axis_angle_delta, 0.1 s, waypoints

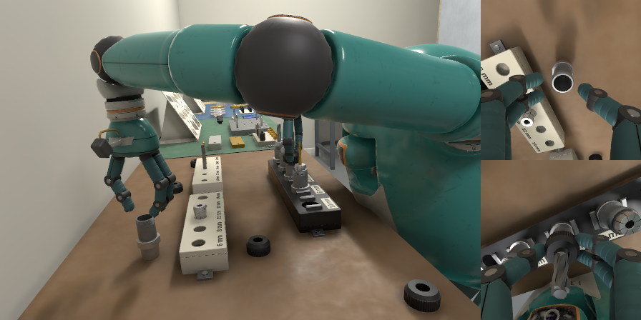R 276 -79 965, 1 2 -100, -37 -93 -2, 33, tips 0 -26 145, 12 24 146, -12 26 146. L 584 138 962, -1 1 -100, 91 -41 -1, 41, tips 0 29 146, 12 -29 147, -12 -28 147. Base. Camera 445 675 1175, -6 -96 -27, -99 8 -7

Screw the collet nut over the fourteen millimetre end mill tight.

right position: 0.0 0.0 0.0; rotation: 0.00 0.00 -1.00 50.5; gripper: 1.9; thumb: 0.0 1.0 -0.3; index: 0.0 -0.7 -0.1; middle: 0.0 -0.8 -0.2
left position: 0.0 0.0 0.0; rotation: 0.30 -0.92 0.26 0.3; gripper: 4.0; thumb: 0.0 0.0 0.0; index: 0.0 0.0 0.0; middle: 0.0 0.1 0.0
base: 0.0 0.0 0.0
